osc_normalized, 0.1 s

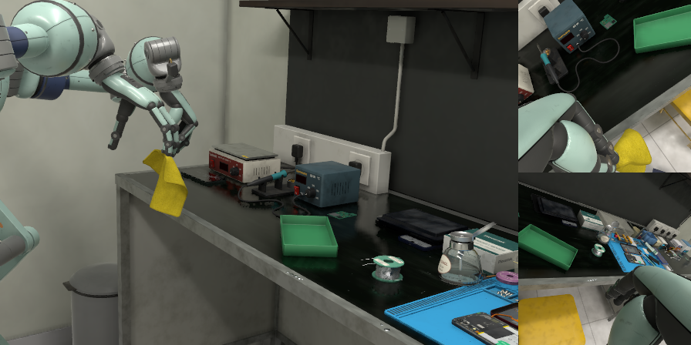R 482 15 227, 0 0 -100, 100 0 0, 96, tips 15 -12 123, 21 106 124, 4 106 125, -13 107 122. L 441 280 168, -31 -29 -91, -64 -64 42, 0, tips 14 -40 125, 23 -45 124, 6 -53 125, -10 -43 56. Camera 911 -1066 460, -18 95 -23, 98 20 4

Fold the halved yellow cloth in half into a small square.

[0.000, 0.000, 0.000, 0.000, 0.000, 0.000, -1.00, 0.000, 0.000, 0.000, 0.000, 0.000, 0.000, 0.000, 0.000, 0.000, 0.000, 0.000, 0.000, 0.000, 0.000, 0.000, 0.000, 0.000, 0.000, 1.00, 0.000, 0.000, 0.000, 0.000, 0.000, 0.000, 0.000, 0.000, 0.000, 0.000, 0.000, 0.000]
